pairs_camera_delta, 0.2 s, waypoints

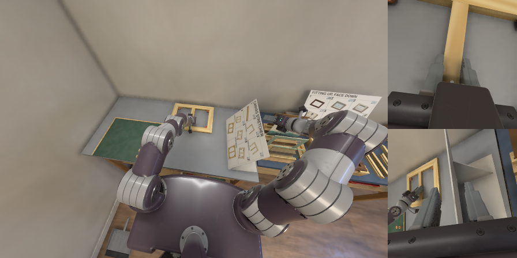R 427 -55 735, -29 -25 92, 86 35 37, 40. L -20 -90 1096, 10 -18 98, 99 12 -8, 29. Base. Camera 882, 0 -56 -83

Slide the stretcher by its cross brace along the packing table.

R: position x=+0 y=+0 z=+0 | L: position x=+0 y=+0 z=+0 rotation rx=+0.3 ry=+0.0 rz=+0.0 grip=+19 | base forward=+0 left=+0 turn_left=+0.0
